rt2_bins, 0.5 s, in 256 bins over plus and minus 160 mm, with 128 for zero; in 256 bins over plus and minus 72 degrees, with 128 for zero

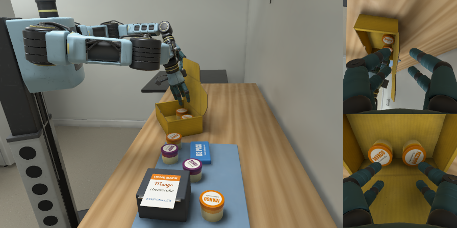R 525 16 127, 26 1 -97, -2 100 1, 59, tips 19 -38 131, 19 37 131, -19 38 131, -19 -38 131. L 560 212 231, 10 -55 -83, 98 18 0, 30, tips 19 23 131, 19 -23 132, -19 -23 131, -19 23 131. Base. Camera 258 -965 474, 20 90 -38, 97 -24 -6

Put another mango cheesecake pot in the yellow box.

0 111 25 130 129 131 124 119 128 128 128 128 128 128 128 128 128 128 128 128 128 128 128 128 128 128 186 128 128 128 128 128 128 128 128 128 128 128 128 128 128 128
